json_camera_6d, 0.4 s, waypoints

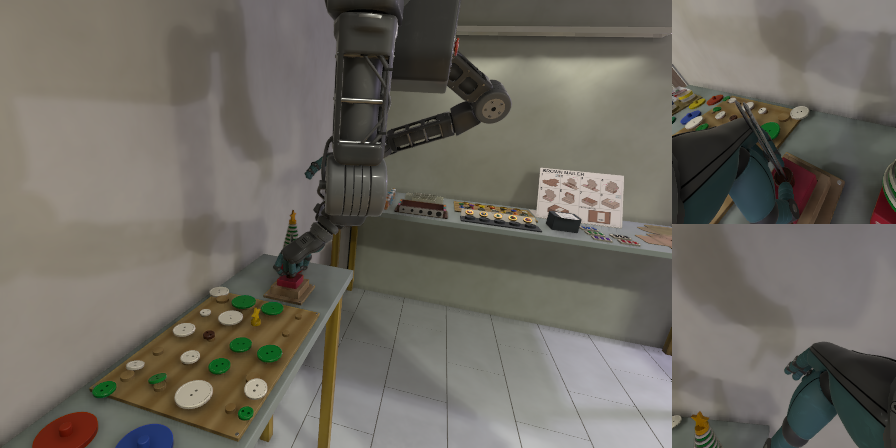R -44 -145 1164, -49 85 -17, -84 -42 34, 96, tips 15 -12 123, 21 106 124, 4 106 125, -13 107 122. L -125 139 973, -21 84 50, 78 -16 60, 10, tips 17 -29 107, 18 -63 108, 6 -45 63, -10 -43 56. Base. Camera 479, 7 -95 -30
{"right": {"position": [-0.044, -0.145, 1.164], "rotation": [-0.220, -0.314, -0.924, -0.842, -0.418, 0.342], "gripper": 0.096, "thumb": [0.015, -0.012, 0.123], "index": [0.021, 0.106, 0.124], "middle": [0.004, 0.106, 0.125], "ring": [-0.013, 0.107, 0.122]}, "left": {"position": [-0.125, 0.139, 0.973], "rotation": [-0.586, -0.519, 0.623, 0.781, -0.158, 0.604], "gripper": 0.010, "thumb": [0.017, -0.029, 0.107], "index": [0.018, -0.063, 0.108], "middle": [0.006, -0.045, 0.063], "ring": [-0.010, -0.043, 0.056]}, "base": [0.000, 0.000, 0.000]}

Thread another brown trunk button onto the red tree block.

{"right": {"position": [-0.044, -0.145, 1.164], "rotation": [-0.220, -0.314, -0.924, -0.842, -0.417, 0.342], "gripper": 0.096, "thumb": [0.015, -0.012, 0.123], "index": [0.021, 0.106, 0.124], "middle": [0.004, 0.106, 0.125], "ring": [-0.013, 0.107, 0.122]}, "left": {"position": [-0.124, 0.139, 0.973], "rotation": [-0.586, -0.518, 0.623, 0.782, -0.159, 0.603], "gripper": 0.007, "thumb": [0.018, -0.030, 0.106], "index": [0.019, -0.061, 0.108], "middle": [0.006, -0.045, 0.062], "ring": [-0.010, -0.042, 0.056]}, "base": [0.000, 0.000, 0.000]}
